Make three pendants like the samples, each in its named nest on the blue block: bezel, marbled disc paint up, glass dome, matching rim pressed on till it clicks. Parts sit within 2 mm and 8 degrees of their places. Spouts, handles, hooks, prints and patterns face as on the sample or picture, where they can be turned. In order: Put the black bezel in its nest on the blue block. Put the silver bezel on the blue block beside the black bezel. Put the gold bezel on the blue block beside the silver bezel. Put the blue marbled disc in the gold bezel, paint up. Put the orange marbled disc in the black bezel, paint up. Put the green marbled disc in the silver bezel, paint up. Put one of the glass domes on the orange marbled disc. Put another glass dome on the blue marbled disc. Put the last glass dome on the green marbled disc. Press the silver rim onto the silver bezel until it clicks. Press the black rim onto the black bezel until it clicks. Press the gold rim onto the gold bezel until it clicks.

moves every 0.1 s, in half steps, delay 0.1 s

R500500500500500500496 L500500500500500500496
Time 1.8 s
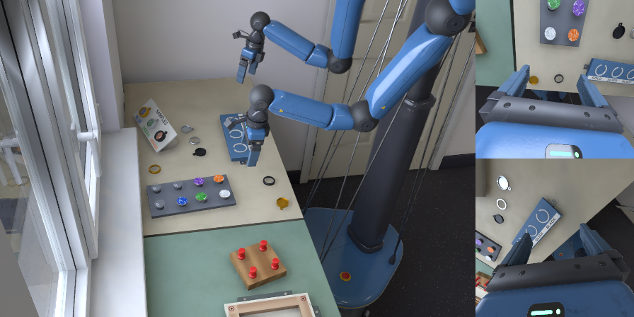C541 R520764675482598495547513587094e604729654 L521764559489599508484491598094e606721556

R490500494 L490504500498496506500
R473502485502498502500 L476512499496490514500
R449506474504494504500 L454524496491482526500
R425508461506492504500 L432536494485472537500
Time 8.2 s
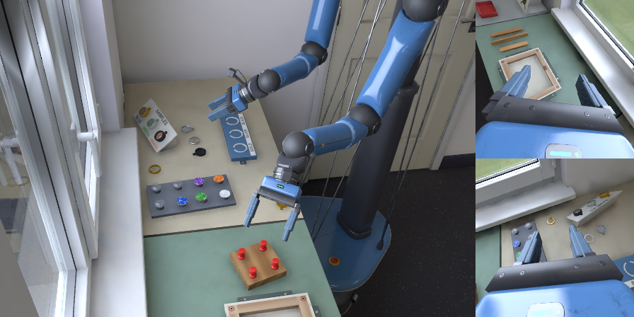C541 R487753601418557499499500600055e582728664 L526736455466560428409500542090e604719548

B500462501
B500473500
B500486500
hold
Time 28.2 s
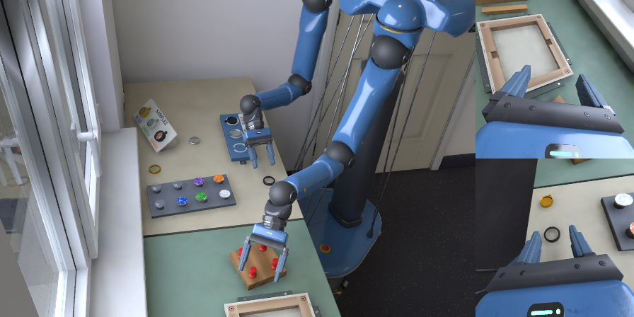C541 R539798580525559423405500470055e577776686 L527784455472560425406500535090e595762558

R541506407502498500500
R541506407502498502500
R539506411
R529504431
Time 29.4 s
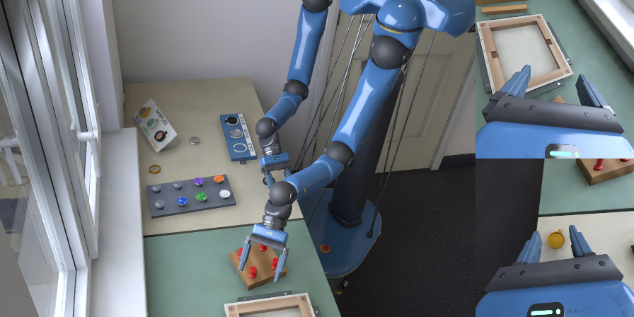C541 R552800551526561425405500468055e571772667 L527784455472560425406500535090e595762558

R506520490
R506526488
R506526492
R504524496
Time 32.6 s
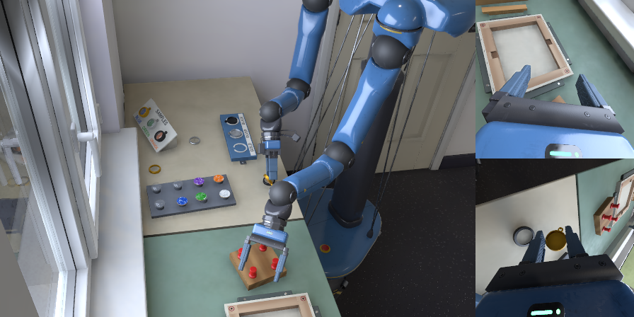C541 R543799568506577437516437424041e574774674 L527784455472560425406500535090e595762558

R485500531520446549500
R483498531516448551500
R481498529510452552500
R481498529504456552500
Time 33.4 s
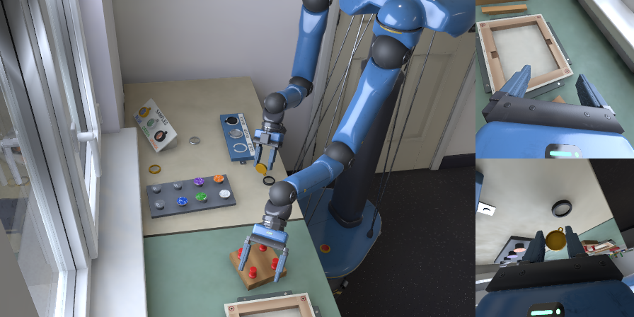C541 R536798581484580443592492462041e577776682 L527784455472560425406500535090e595762558

R485498531517458533500
R485500531527460531500
R483500531533460535500
R483500533533458539500
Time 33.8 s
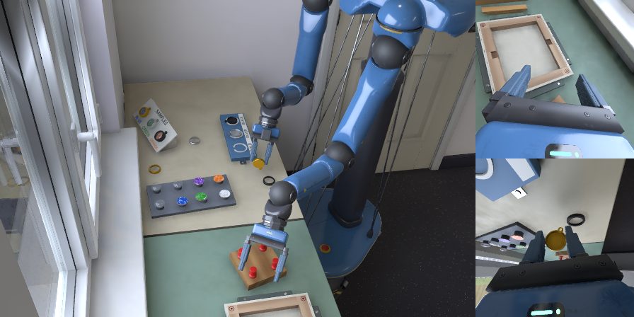C541 R532797588480584449598520494041e578776685 L527784455472560425406500535090e595762558

R483496531528454543500
R483496529522452547500
R483496527516450551500
R483492525510446552500
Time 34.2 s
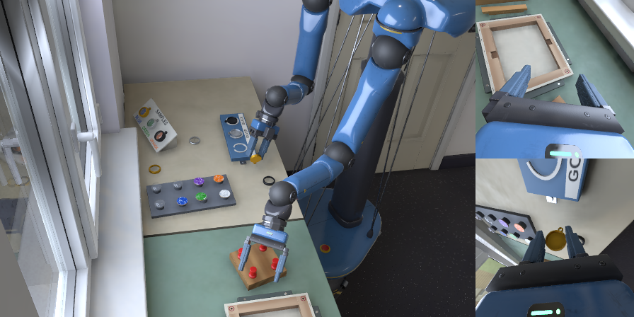C541 R528797594468584456581549534041e579776686 L527784455472560425406500535090e595762558

R483492525510440548500
R485494527516438545500
R487498530527438537500
R487500530537440529500
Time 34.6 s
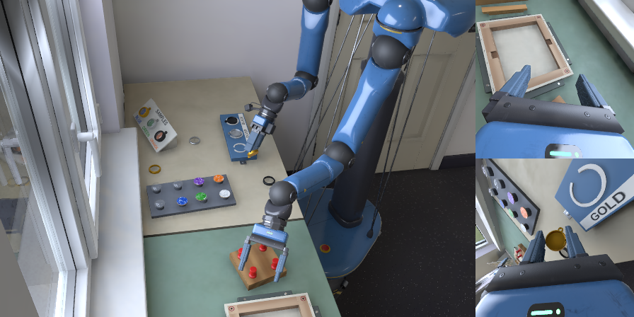C541 R525796600461576448536564568041e584776696 L527784455472560425406500535090e595762558

R487500530543444530500
R487498530543450534500
R485498529541456540500
R483496529534458543500
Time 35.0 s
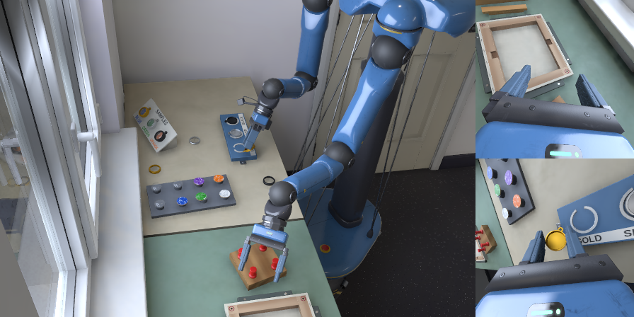C541 R522796607461582458489541590041e584777695 L527784455472561425406500535090e595762558

R483494529526460545500
R481492527520462547500
R481492523512466548500
R483494519504470546500
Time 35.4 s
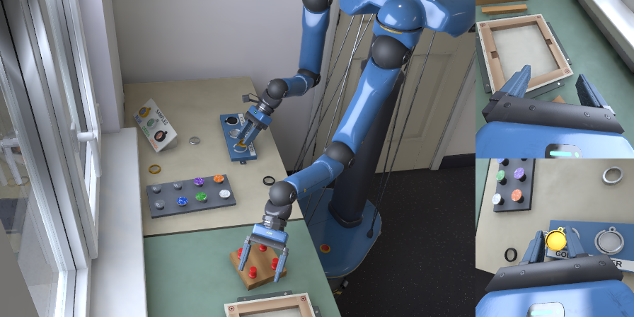C541 R517794613446573459452513587041e587776701 L527784455472560425406500535090e595762558

R489506516501478534500
R496520510499488518500
R498516504498496508500
R500506500
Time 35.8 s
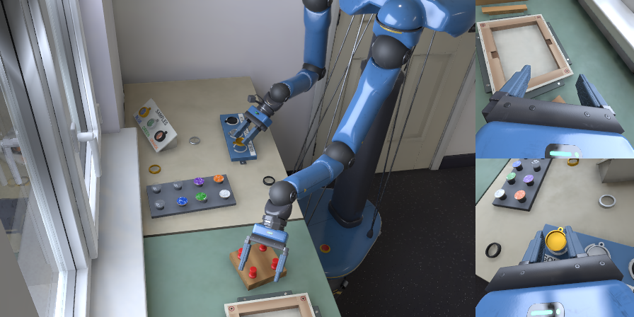C541 R515797616437561451439500579041e594774711 L527784455472560425406500535090e595762558

hold
hold
R500514500
R498526500
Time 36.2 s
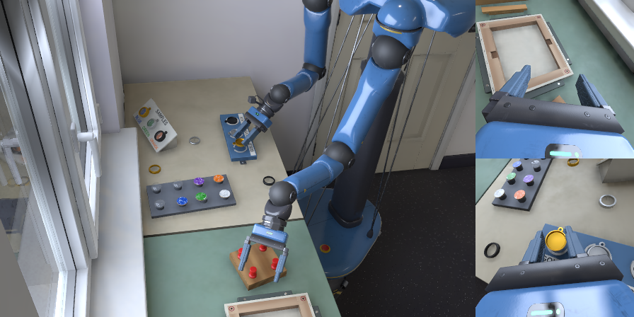C541 R515797616437560451439500579041e594774712 L527784455472560425406500535090e595762558

R500526502
R500520500500500500510
R500512500
R500502500
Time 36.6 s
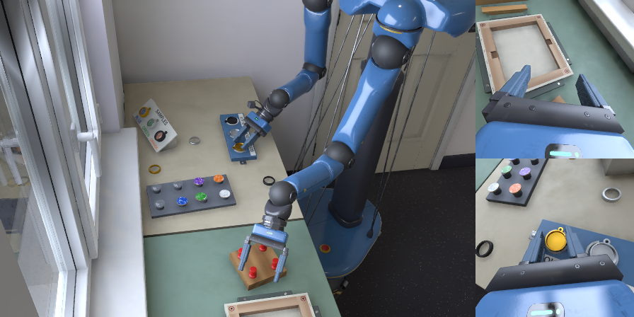C541 R515803616437560451439500579041e594774712 L527784455472560425406500535090e595762558

hold
hold
hold
hold
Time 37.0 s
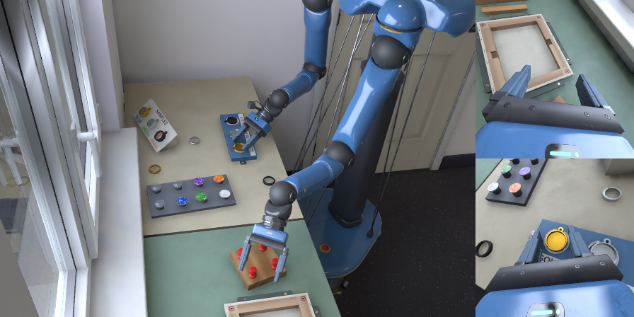C541 R515803616437560451439500579051e594774712 L527784455472560425406500535090e595762558

hold
R500484500
R500468504500500500507
R495464528500506500500
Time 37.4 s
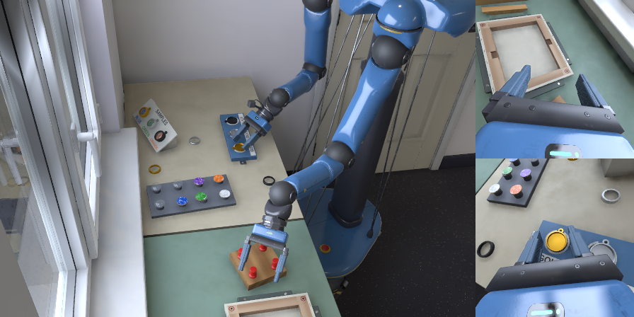C541 R515800616437560451439500579051e594774712 L527784455472560425406500535090e595762558

R488470558500514500500
R485486578500520500500
R485502582500522500500
R488508566500518500500
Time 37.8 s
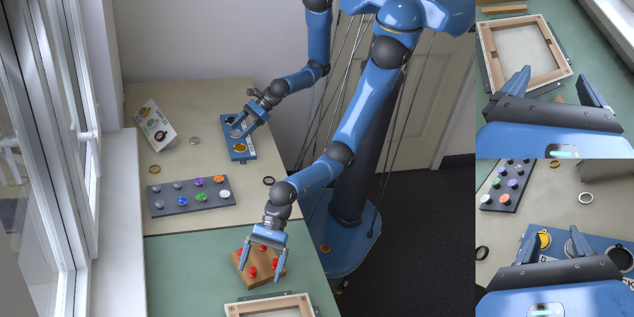C541 R513796629432561459448501586058e599772716 L527784455472560425406500535090e595762558

R490506544500512502500
R495504522
R498502506500502500500
hold
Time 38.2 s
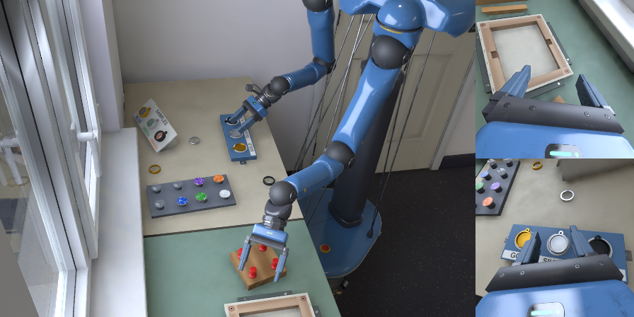C541 R511797637429560464455500589058e605770719 L527784455472560425406500535090e595762558

hold
R500504502502504500500
R500508502500510500500
R500514502500512500500
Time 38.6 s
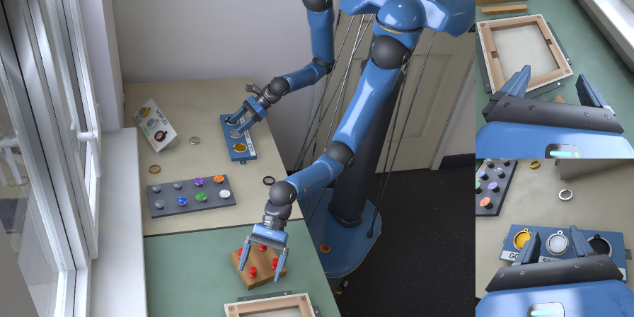C541 R511798638428560466457500590058e605770719 L527784455472560425406500535090e595762558

R500518502500510500500
R500518500500506500500
R500516500
R500510500
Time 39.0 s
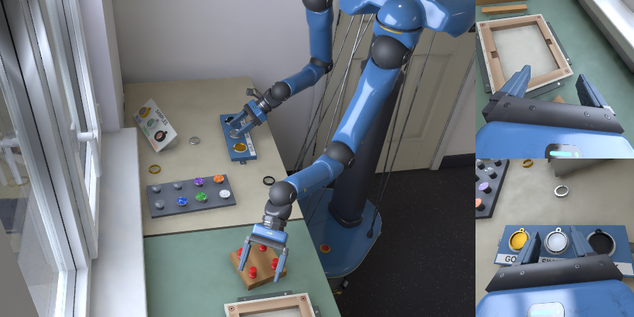C541 R511801638426560470463500593058e602770719 L527784455472560425406500535090e595762558

hold
hold
R502500500500500500480
hold
